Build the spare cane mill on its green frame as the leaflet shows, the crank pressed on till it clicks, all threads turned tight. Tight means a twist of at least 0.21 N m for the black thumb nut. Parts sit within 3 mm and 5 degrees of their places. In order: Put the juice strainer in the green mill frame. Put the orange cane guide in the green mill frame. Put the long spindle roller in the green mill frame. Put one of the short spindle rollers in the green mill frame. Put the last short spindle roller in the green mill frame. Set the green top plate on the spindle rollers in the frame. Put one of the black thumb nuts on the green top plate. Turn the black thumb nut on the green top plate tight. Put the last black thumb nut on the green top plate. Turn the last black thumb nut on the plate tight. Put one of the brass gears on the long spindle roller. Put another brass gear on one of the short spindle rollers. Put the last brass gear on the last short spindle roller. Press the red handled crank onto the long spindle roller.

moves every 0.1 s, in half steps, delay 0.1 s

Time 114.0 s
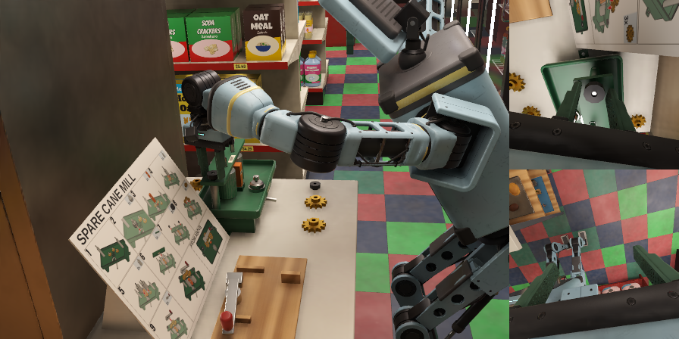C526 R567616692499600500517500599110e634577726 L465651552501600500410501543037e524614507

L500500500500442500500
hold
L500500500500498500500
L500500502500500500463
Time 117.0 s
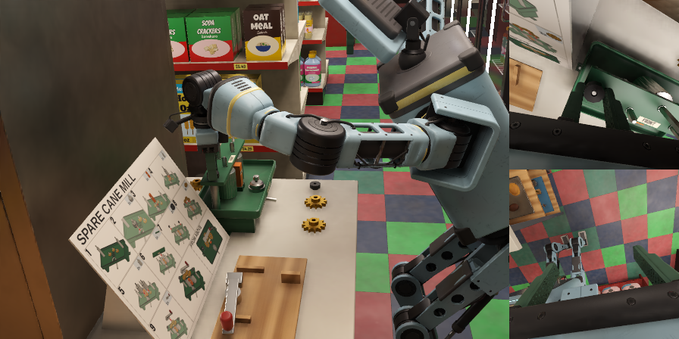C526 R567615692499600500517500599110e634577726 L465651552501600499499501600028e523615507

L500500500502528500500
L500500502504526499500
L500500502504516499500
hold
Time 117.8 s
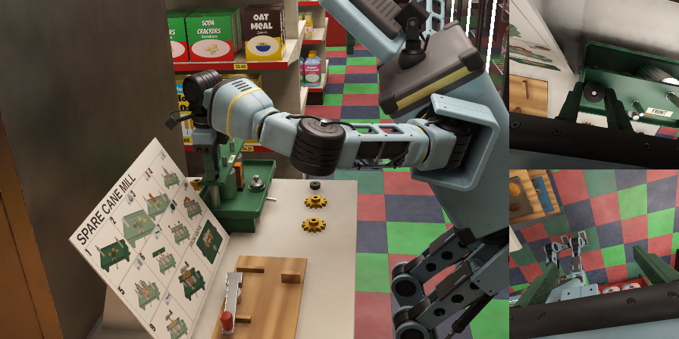C526 R567615692499600500517500599110e634577726 L465651552500600499519501598038e523616507

hold
L500500500502496500500
L500500500500466500500
L500500500500434500500
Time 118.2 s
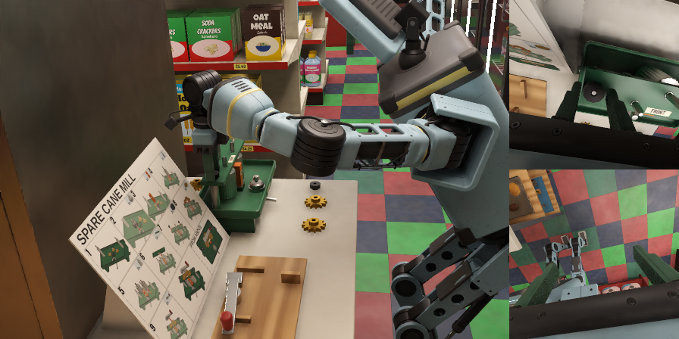C526 R567615692499600500517500599110e634577726 L465651552501600500515500599037e523616507

L500500500500420500500
L500500500500416500500e502490500
L500500500498416500500
L500500500498416500500
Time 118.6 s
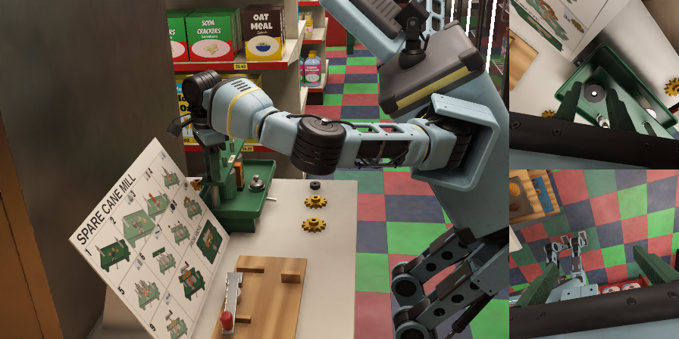C526 R567615692499600500517500599110e634577726 L465651552501600500449501586037e523615507

L500502502500416500500
L500500500500422500500
L500500500500452500500
hold
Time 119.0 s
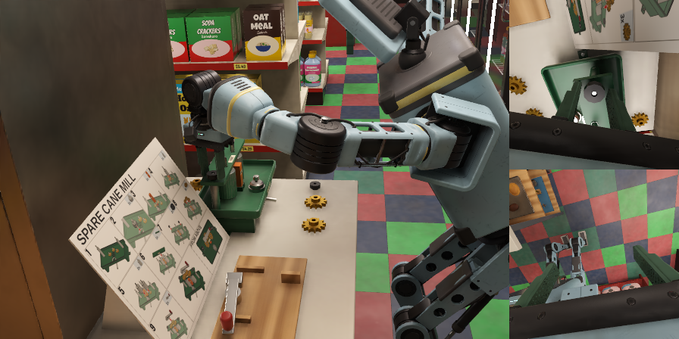C526 R567616692499600500517500599110e634577726 L465651552501600500414501551037e523615507

L500500500500498500500
L500500500500500500463
hold
hold
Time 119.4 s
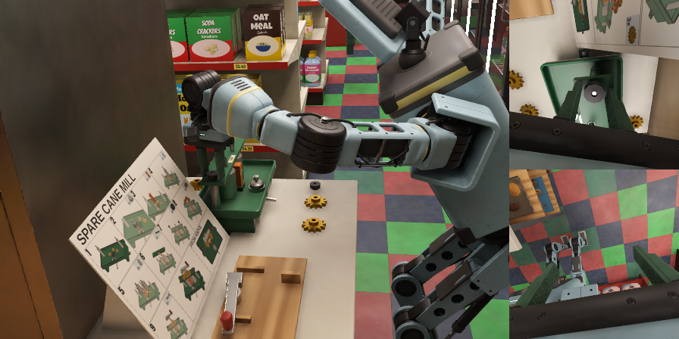C526 R567616692499600500517500599110e634577726 L465651552501600500412501548030e523615507

hold
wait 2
L500500500500512500500
L500500500500522500500
L500500500500526500500
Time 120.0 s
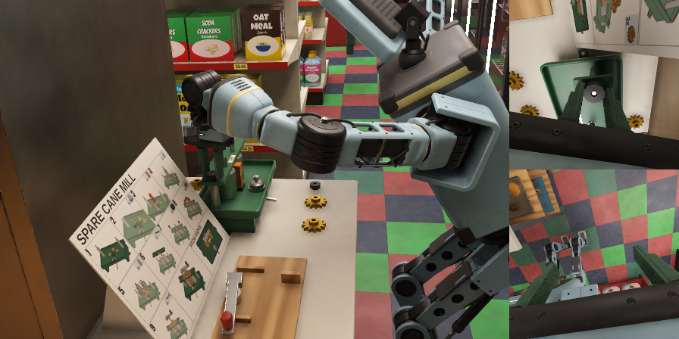C526 R567616692499600500517500599110e634577726 L465651552501600500414501551029e523615507

L500500500500526500500
L500500500500526500500
L500500500500526500500
L500500500500518500500
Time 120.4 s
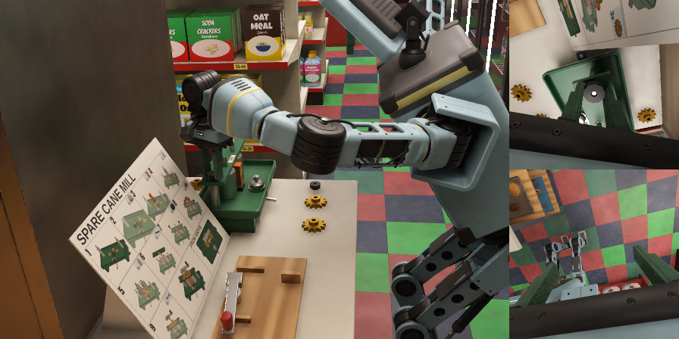C526 R567615692499600500517500599110e634577726 L465651552501600500425501566029e523615507

hold
hold
L500500500500500500510
L500496500
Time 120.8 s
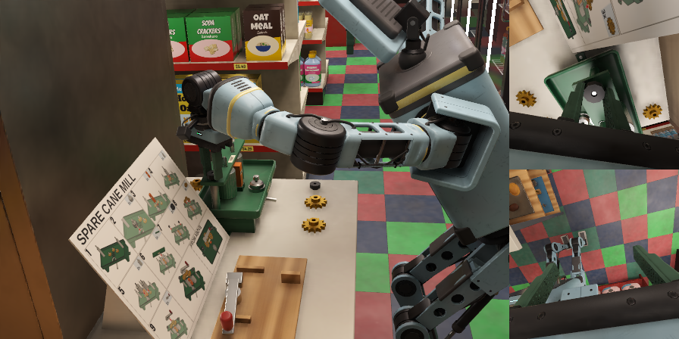C526 R567615692499600500517500599110e634577726 L465651552501600500429501571029e523615507

L502482502
L507468505500500500503
L527468518500498500500e508480497
L552480530500494500500e514486484
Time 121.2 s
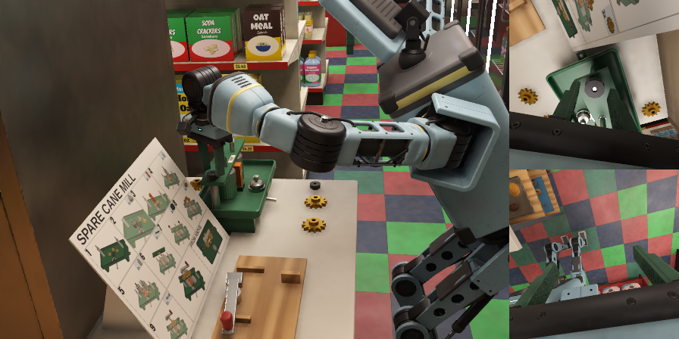C526 R567615692499600500517500599110e634577726 L465648553501600500429501571042e523614507

L574500530500492500500e519494468
L588516530502490500503e522504460
L594524527502488500500
L593530525500488500500
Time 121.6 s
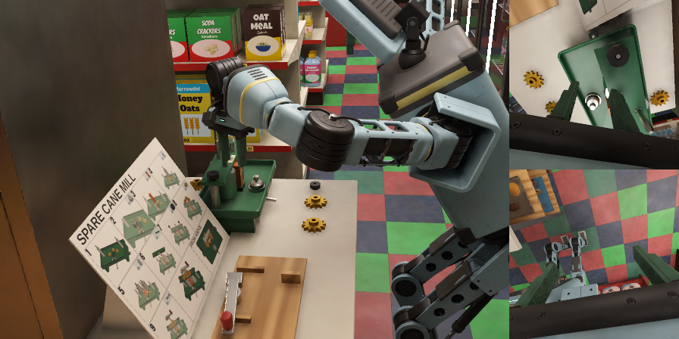C526 R567616692499600500517500599110e634577726 L480647559500600500426500567045e527612501

L590532532500490498500
L588534540502490498500
L579534552502490500500
L571534561502490500503e487496520
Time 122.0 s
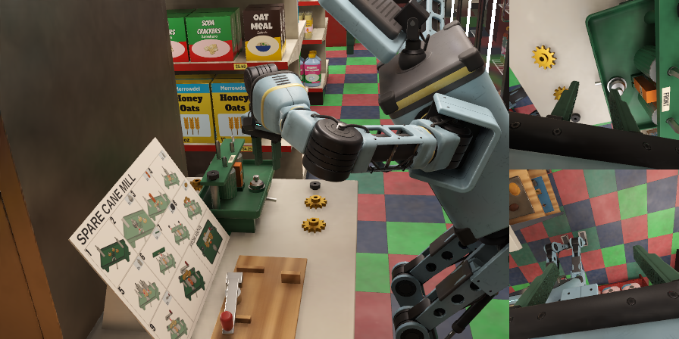C526 R567615692499600500517500599110e634577726 L500654566500600500420500561045e529614497

L565534572500490498500
L557534578500490498500
L553536578502488500500
L553540574502488500500
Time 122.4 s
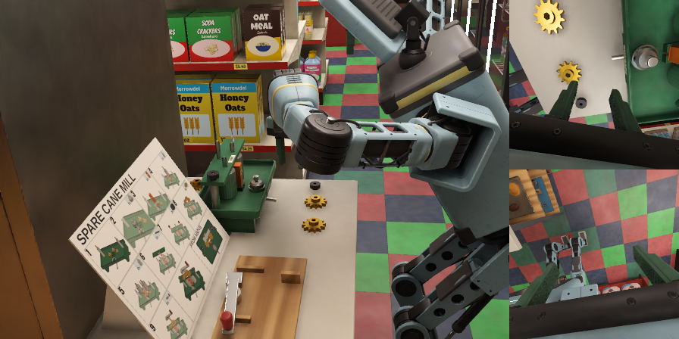C526 R567615692499600500517500599110e634577726 L514661581500600500416500554048e525613505

L553546564502492500500e475502559
L547548551502494500500
L538540534500496500500
L526532520500496500500
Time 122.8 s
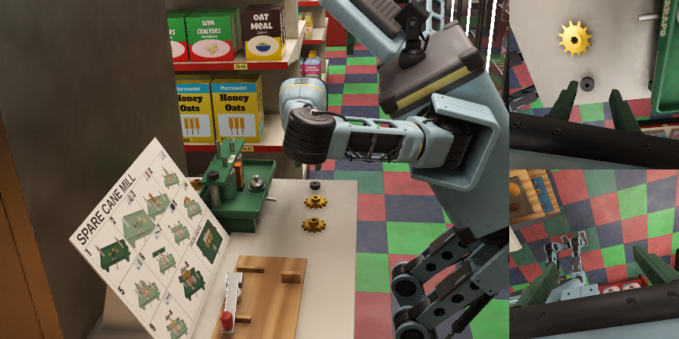C526 R567616692499600500517500599110e634577726 L525670595500600501412500548048e519614517

L513516508
hold
L500500500
hold
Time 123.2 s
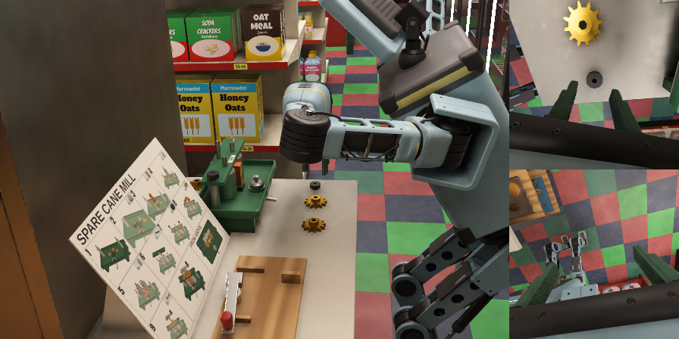C526 R567615692499600500517500599110e634577726 L529675597500600500411500547048e518616521

hold
L500506500500494500500
L500514500500486500500
L500522500500476500500
L498528500500472500500
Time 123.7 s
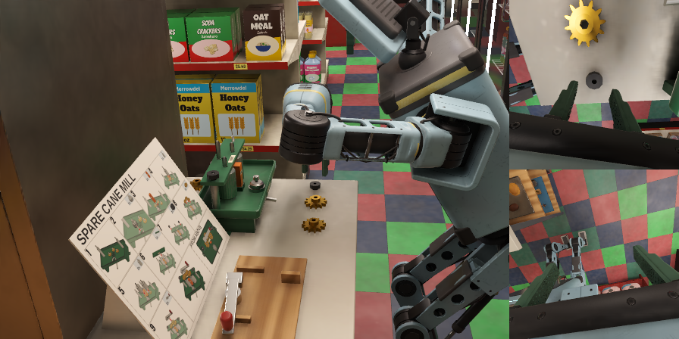C526 R567615692499600500517500599110e634577726 L529676597500600500409500542048e518617521

L498528500500474500500
L500526500500478500500
L500528500500488500500
L500530500
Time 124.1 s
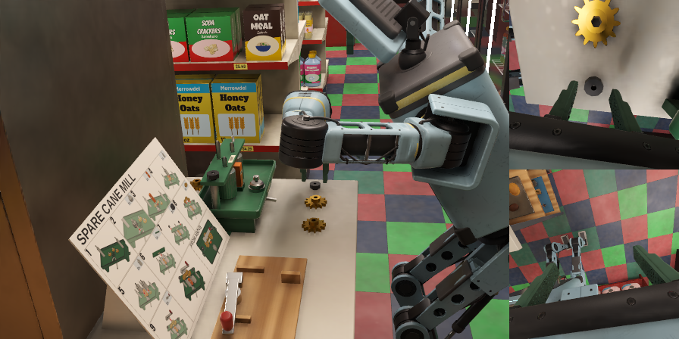C526 R567615692499600500517500599110e634577726 L528682597500600500403500524048e517619521

L500522500
hold
hold
L500498500502500500460
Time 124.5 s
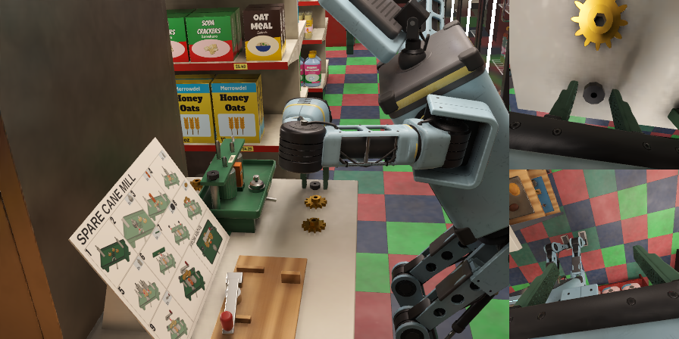C526 R567616692499600500517500599110e634577726 L528687597500600500403500522048e517622522

L500500500502500500460
L500500500500500500460
L500500500500500500471
hold
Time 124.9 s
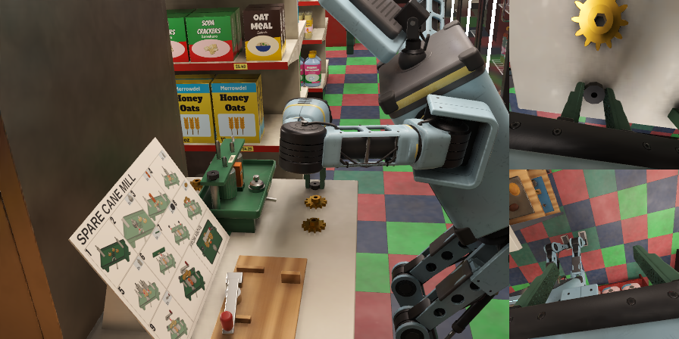C526 R567615692499600500517500599110e634577726 L529686597500600501403500523029e517622521

hold
L498482500e502484500
L492462501e506470499
L478446504e506470501
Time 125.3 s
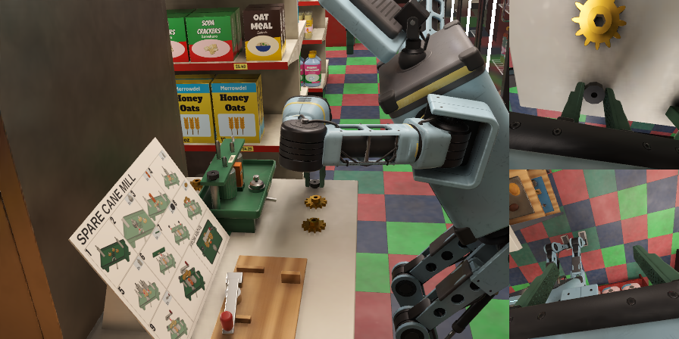C526 R567615692499600500517500599110e634577726 L528684597500600501403500523029e517621521

L462440504e506474501
L440434508
L425436510
L419438513
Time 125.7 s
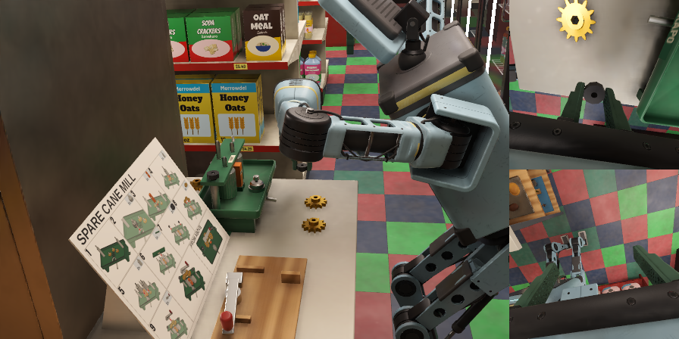C526 R567615692499600500517500599110e634577726 L518670599501600501403500523029e518615521

L417442514498500502500
L415442514
L413442514
L413444512e499476543
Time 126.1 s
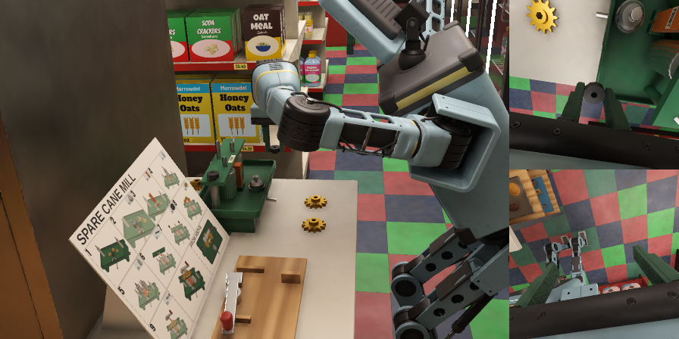C526 R567615692499600500517500599110e634577726 L500657602500600501403500523029e518611526

L413446512
L413452514
L419464513
L435484509
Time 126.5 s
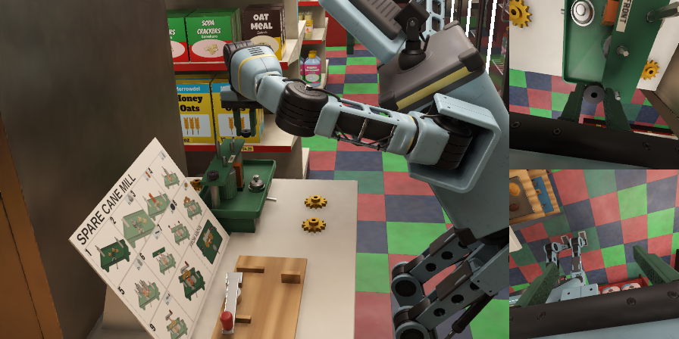C526 R567615692499600500517500599110e634577726 L482646605501600501403500523029e518607536

L454500505
L476508504
L492504501
L498500500500498500500
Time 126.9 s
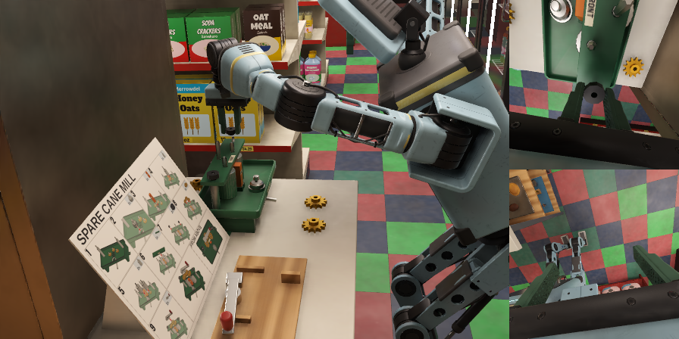C526 R567616692499600500517500599110e634577726 L473646606500600501403500523029e517607544

L500500500
hold
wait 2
L500500502
L503504506
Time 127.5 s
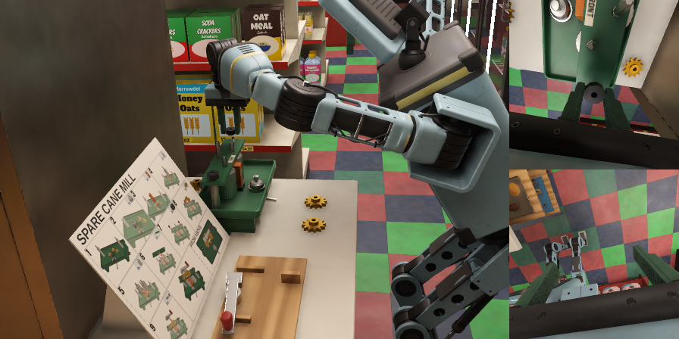C526 R567615692499600500517500599110e634577726 L473646606500600501402500522029e517607544

L504506510
L502506512
L502504510502500498500
L504506510
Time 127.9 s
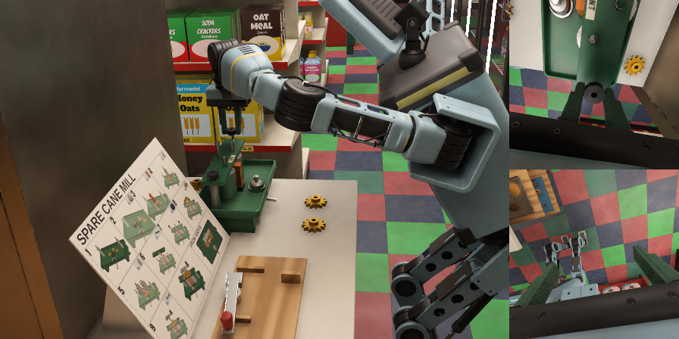C526 R567615692499600500517500599110e634577726 L474647608500600501402500522029e517608546

L501508506
L500510502
L500512500
L500512500
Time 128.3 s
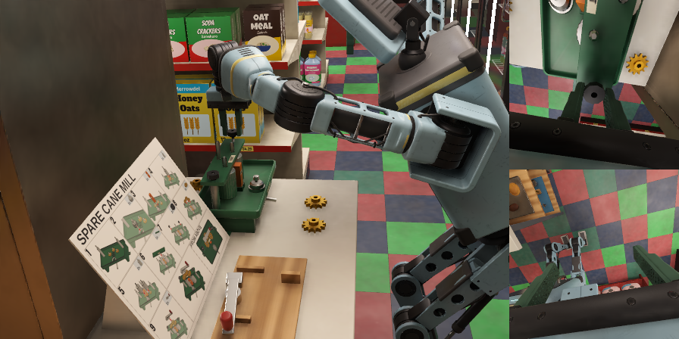C526 R567616692499600500517500599110e634577726 L474649609501600502402501522029e517609546

L500512500
L500510498
L500506498
hold
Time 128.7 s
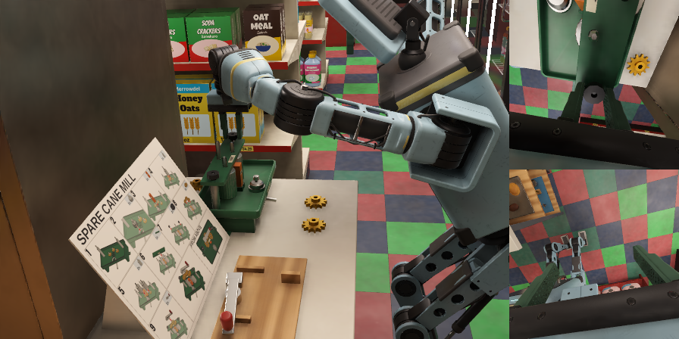C526 R567615692499600500517500599110e634577726 L474651609501600502402501522029e517610546

hold
L500504500500540500500
L500504500500580502500
L500504500500596502500
L500504500502598502500
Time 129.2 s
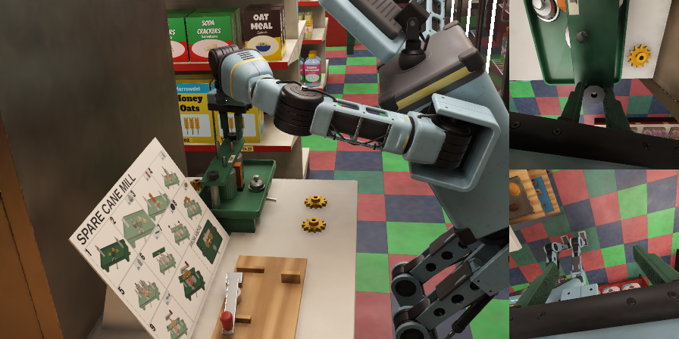C526 R567616692499600500517500599110e634577726 L474651609501600501412500548029e516611546

L500504500502598502500
L500504500502598502500e499502496
L498504500502598502500
L498502500504598501500
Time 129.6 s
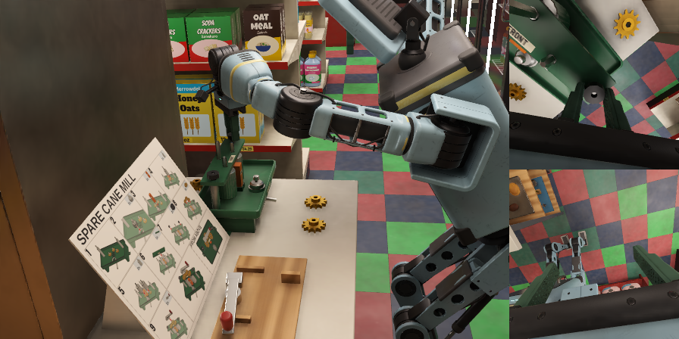C526 R567615692499600500517500599110e634577726 L474651609501600500466500594029e516612546

L498502500504598501500
L498502500504596501500
L498502500504598501500
L498502502504592501510
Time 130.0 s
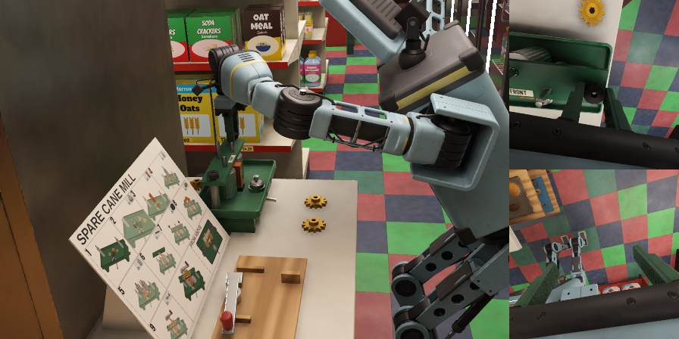C526 R567616692499600500517500599110e634577726 L474651609501600500537500593029e516613547

L498502502504558499508
L500502500
hold
L500498500502492500500
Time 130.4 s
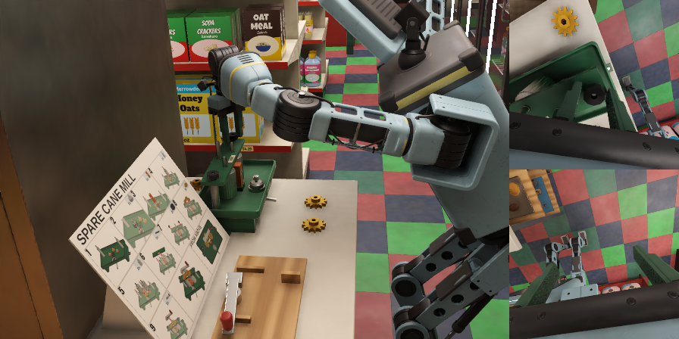C526 R567616692499600500517500599110e634577726 L474651609501600501573499568037e515614546

L500498500500454500500
L500500500500414500500
L500500502500396500500
L500500500500394498500e504488497
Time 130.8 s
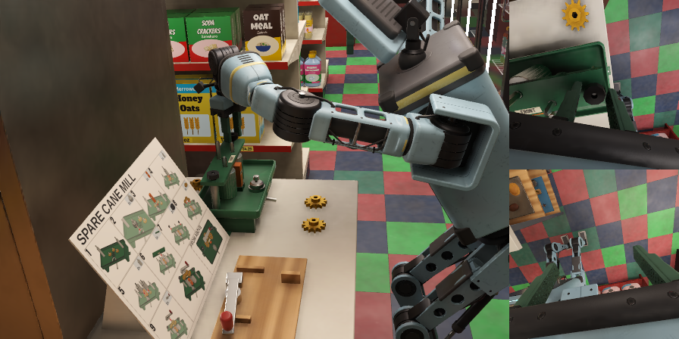C526 R567615692499600500517500599110e634577726 L474651609501600501547498588037e515614546

L500500500500392498500
L500500500498392498500
L500500500498392498500
L500500500500392498500
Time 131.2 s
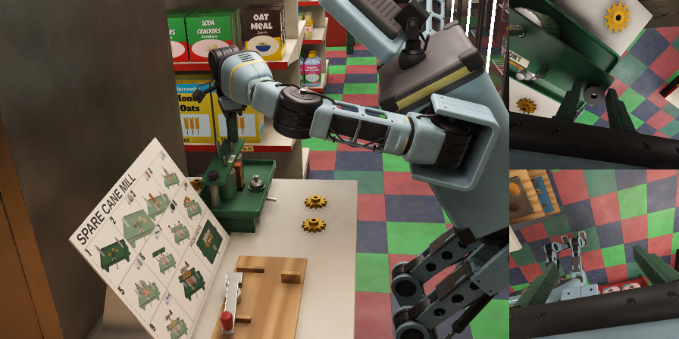C526 R567615692499600500517500599110e634577726 L474651609501600501459499591037e516612546

L500500500500392500500
L500500500500394500500
L500500500500394498500
L500500500500392498500e502488502
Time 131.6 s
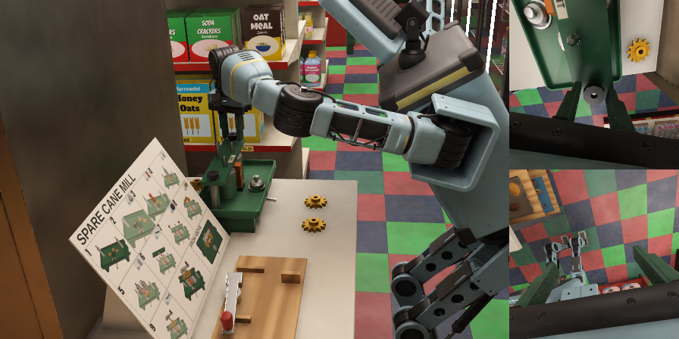C526 R567615692499600500517500599110e634577726 L474651609501600502410500543037e516611545

L500500500498392498500
L500500500498392498500
L500502500500394498500
L500500500500392500500
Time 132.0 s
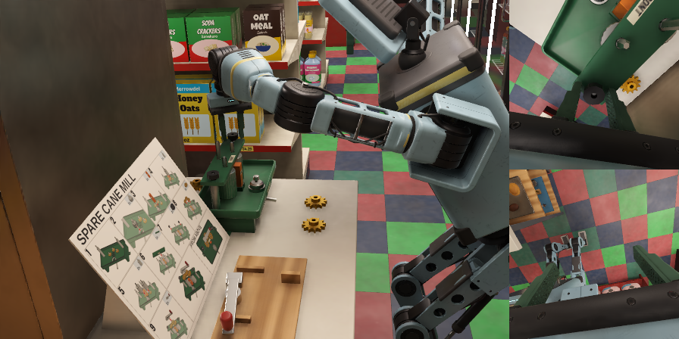C526 R567615692499600500517500599110e634577726 L474651609501600501406501465037e517609546

L500498500498392500500e506484499
L500500500498392498500
L500500500500392498500
L500502500500392498500
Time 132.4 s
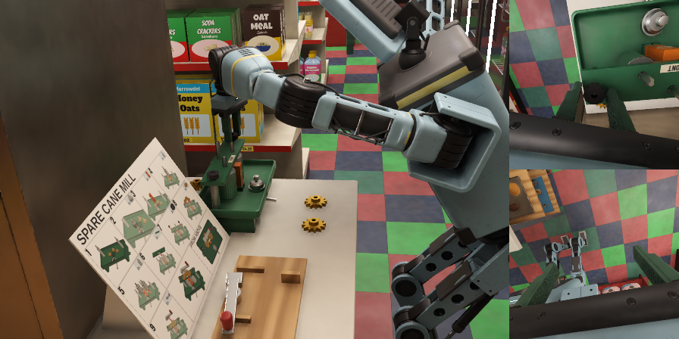C526 R567615692499600500517500599110e634577726 L474651609501600501461502408037e518606546

L500498500500392498500
L500500500498394498500
L500500500498392498500e509482503
L500500500498392500500
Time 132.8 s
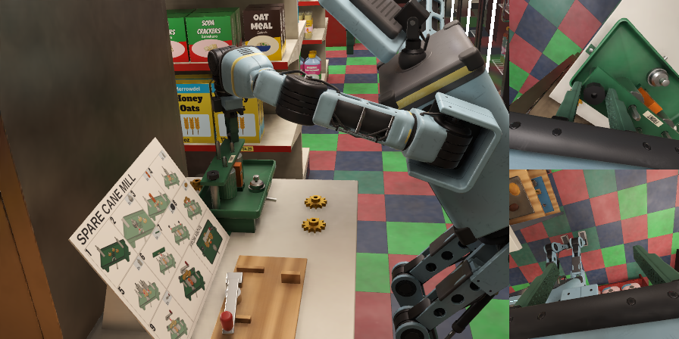C526 R567616692499600500517500599110e634577726 L474651609501600502539501408037e518605546

L500498500498392500500
L502500500500392498500
L500500500500394498500
L500500500500400498500
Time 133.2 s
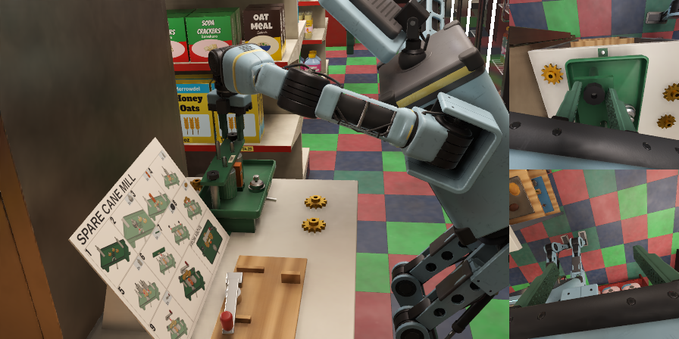C526 R567615692499600500517500599110e634577726 L474651609501600501594500465037e520601547

L500500500500436500500
L500500500500478500500
hold
L500500500500500500486
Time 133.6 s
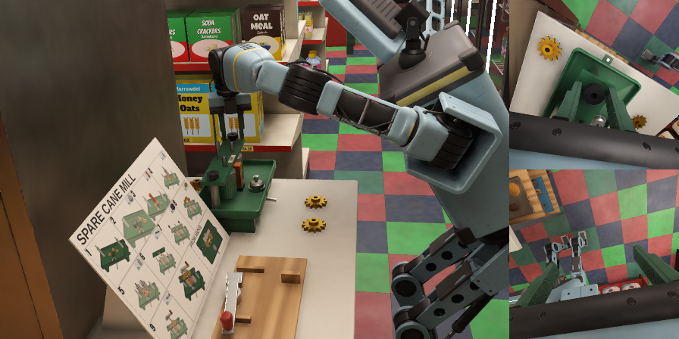C526 R567615692499600500517500599110e634577726 L474651609501600502599499513037e520600547

L500500500500500500500
hold
hold
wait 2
L500500500500546500490
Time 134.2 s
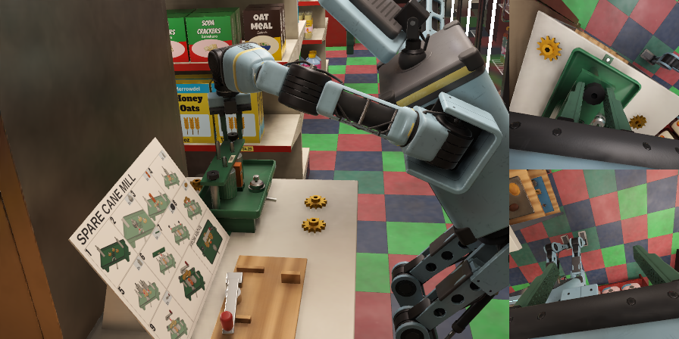C526 R567615692499600500517500599110e634577726 L474651609501600502599499513029e520600547

L500500500500590502500
L500500500500606502500
L500500500500606502500
L500500500502608502500
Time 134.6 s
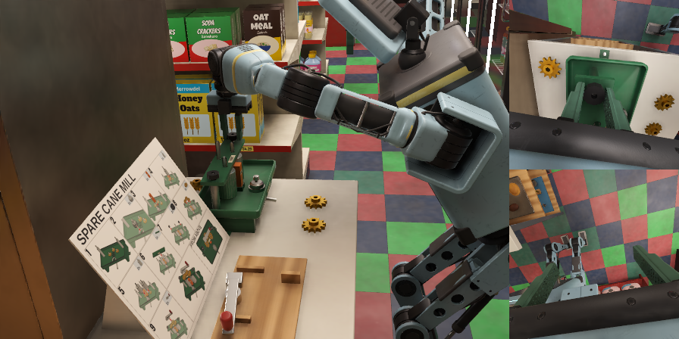C526 R567616692499600500517500599110e634577726 L474651609501600501592499461029e519602547

L500500500502608502500e499506494
L500500500502608502500
L500500500504608501500
L500500500504608501500
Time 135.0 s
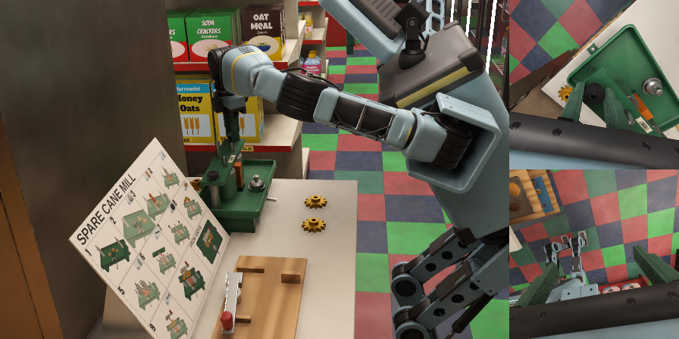C526 R567616692499600500517500599110e634577726 L474651609502600500536499407029e519604547

L500500500504608501500
L500500500506608501500
L500500500506608501500
L500500500506608499500
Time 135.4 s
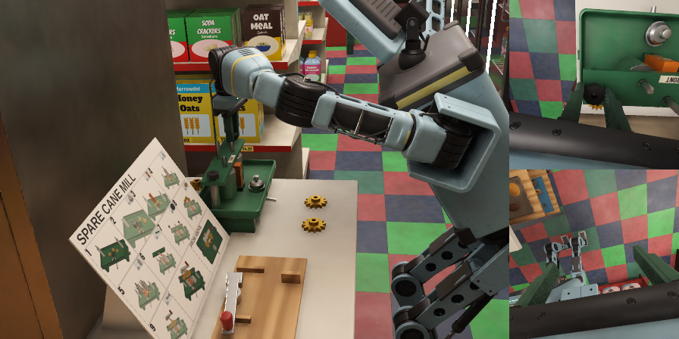C526 R567616692499600500517500599110e634577726 L474651609501600500457500410029e518607547

L500500500504608499500
L500498500504606499500
L500498500504608499500e499504494
L500498500504608499500
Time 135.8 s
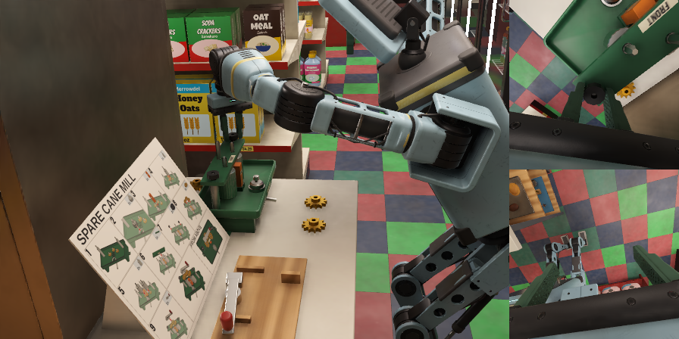C526 R567616692499600500517500599110e634577726 L474651609500600500405500468029e517609546

L500498500502608500500
L500498500502608500500
L500498500502608500500
L500498500502608500500
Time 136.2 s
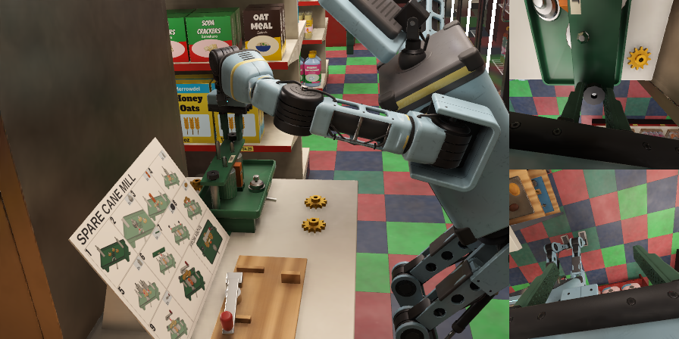C526 R567616692499600500517500599110e634577726 L474651609500600501412500547029e516611546

L500498500502608500500
L500498500502608500500
L500498500502608500500
L500498500502608500500
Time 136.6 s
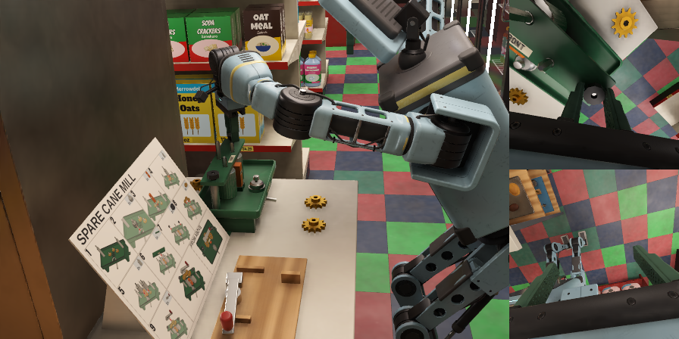C526 R567616692499600500517500599110e634577726 L474651609501600501473500596029e516613546

L500498500504610499500
L500498500504608499500e500500498
L500498500504600499510
L500498500504564499508
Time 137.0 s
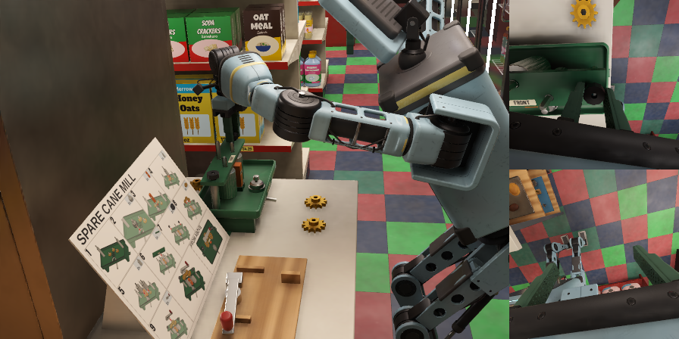C526 R567616692499600500517500599110e634577726 L474651609501600500550499586029e516614546

hold
L500502500502504500500
L500500502500494500500
L500500502500454500500
